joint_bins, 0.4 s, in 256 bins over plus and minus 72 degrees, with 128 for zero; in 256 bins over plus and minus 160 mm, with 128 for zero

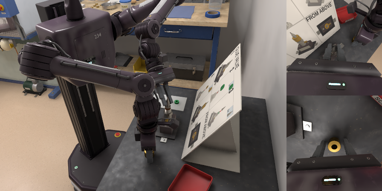R joints 115 18 -128 82 -64 27 -69, 559 -130 14, 0 0 -100, 66 -75 0, 54. L joints -57 146 68 122 -52 -19 -28, 525 20 135, 64 -30 -71, -41 -91 0, 14. Torso joints 624. Base. Camera 937 -513 670, -57 56 -60, 74 67 -7

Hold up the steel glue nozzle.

130 128 129 129 126 129 128 126 130 128 129 128 127 130 129 27 128 128 128 128
